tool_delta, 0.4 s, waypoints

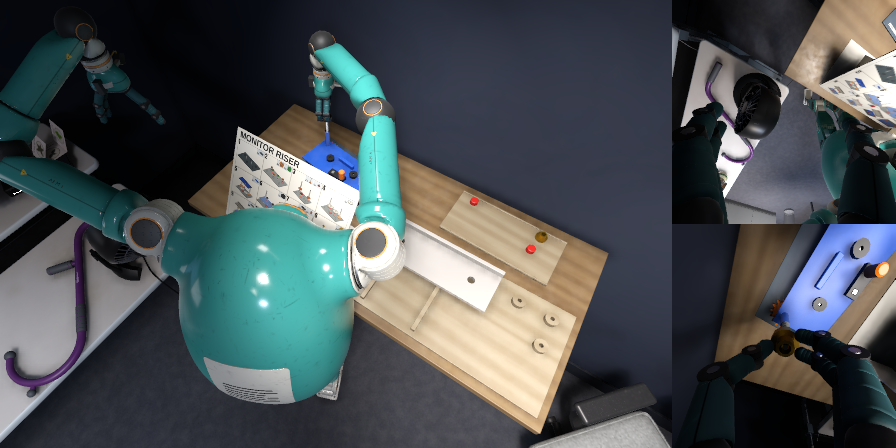R -57 849 959, -1 100 0, -17 0 -99, 22, tips 0 -20 145, 12 20 146, -12 19 146. L -535 659 749, 1 100 -1, 99 -1 -14, 126, tips 0 75 145, 12 -74 147, -12 -74 147. Base. Camera 1876, -2 84 54, 100 3 0

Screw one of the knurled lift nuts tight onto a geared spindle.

R499501501499500396485t500504499i500496500m500498500 L501500501500500500500 B500500500
